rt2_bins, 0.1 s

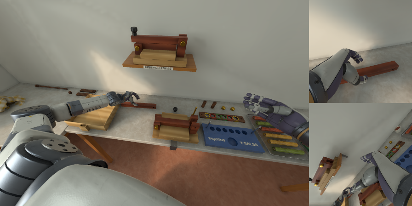R 521 -162 368, 26 96 -9, 92 -27 -27, 96, tips 15 -12 123, 21 106 124, 4 106 125, -13 107 122, -28 104 102. L 587 411 60, 33 -44 -84, -90 -42 -13, 52, tips 15 -13 124, 23 -80 126, 7 -80 125, -10 -40 66, -22 -39 59. Base. Head 26 46. Camera 123 35 634, 63 30 -71, 43 -90 0

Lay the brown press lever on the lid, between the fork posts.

0 128 128 128 128 128 128 0 128 128 128 128 128 128 128 128 128 128 128 128 128 128 128 129 126 122 128 128 128 117 128 128 128 128 128 128 128 128 128 128 128 128 128 128 128 128 128 128 128 128
